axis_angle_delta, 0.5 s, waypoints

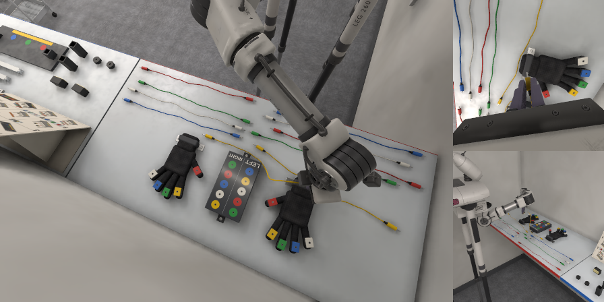R 718 236 983, -5 6 -100, 82 57 -1, 11. Base. Camera 873 119 1534, -21 -21 -95, -50 86 -7

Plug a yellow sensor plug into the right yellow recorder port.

position: 9.6 -11.2 0.7; rotation: -0.51 -0.51 0.70 33.8; gripper: 0.0
